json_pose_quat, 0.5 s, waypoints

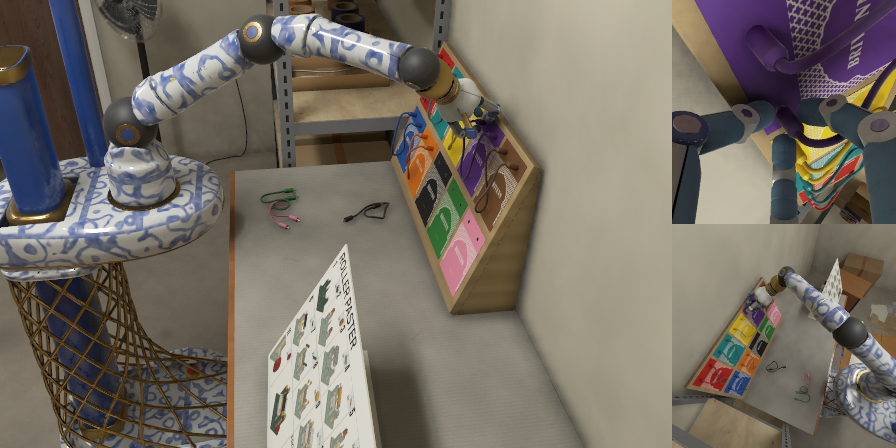R 786 -104 336, 65 40 -64, -72 60 -36, 20, tips 0 -16 145, 16 9 146, -16 10 147. Base. Camera 326 -1332 963, 10 81 -57, 99 -13 -1
{"arm": {"position": [0.786, -0.104, 0.336], "rotation": [0.424, -0.449, 0.787, 0.014], "gripper": 0.020, "thumb": [0.000, -0.016, 0.145], "index": [0.016, 0.009, 0.146], "middle": [-0.016, 0.010, 0.147]}, "base": [0.000, 0.000, 0.000]}

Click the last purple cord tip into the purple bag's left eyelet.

{"arm": {"position": [0.777, -0.101, 0.335], "rotation": [0.507, -0.352, 0.772, -0.153], "gripper": 0.021, "thumb": [0.000, -0.018, 0.147], "middle": [-0.016, 0.009, 0.147]}}
